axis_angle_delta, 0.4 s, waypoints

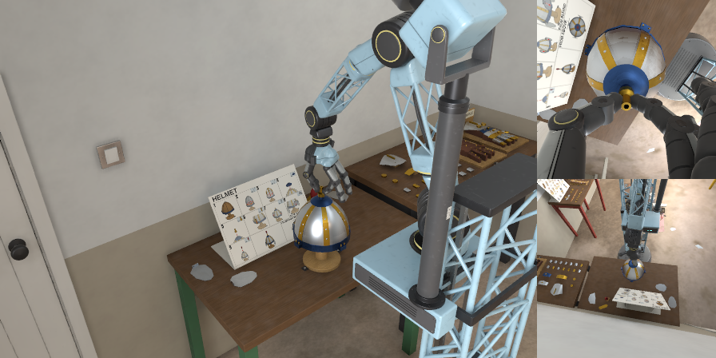R 529 41 333, -1 0 -100, -93 -38 1, 7, tips 0 -17 175, 30 94 176, 0 14 178, -30 94 176. Base. Camera -583 1009 1200, 73 -48 -49, -58 -81 -6

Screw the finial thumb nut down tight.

position: 0.0 0.0 0.0; rotation: 0.18 -0.29 0.94 0.4; gripper: 1.6; thumb: 0.0 -0.7 0.0; index: 0.0 0.0 0.0; middle: 0.0 0.6 0.0; ring: 0.0 0.0 0.0
base: 0.0 0.0 0.0
